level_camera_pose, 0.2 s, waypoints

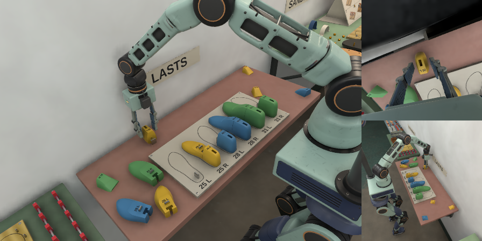R -195 670 766, -1 100 0, 80 1 60, 52. Base. Camera 724, -6 64 76, 100 10 0
R451667442499600500580501560052 B500500500

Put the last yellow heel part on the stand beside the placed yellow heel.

R451671442499600500580501560052
